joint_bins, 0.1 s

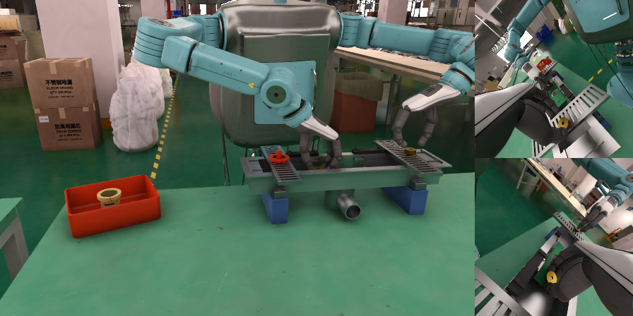R joints 99 35 -108 100 104 -38 -26, 471 -56 100, 0 0 -100, 14 99 0, 17, tips 11 31 123, 22 62 124, 4 63 125. L joints 88 42 -81 81 118 -73 -67, 510 162 158, -1 -5 -100, 18 98 -5, 34, tips 15 -23 124, 21 -71 125, 4 -71 125. Torso joints 289. Base. Camera 1185 -458 438, -90 26 -36, 28 96 -1

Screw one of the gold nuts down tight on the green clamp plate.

131 129 124 138 91 130 182 6 129 131 127 127 126 128 128 127 128 128 128 128 128 128 128 128 90 128 128 128 128 128 128 128 128 128 128 128 128 128
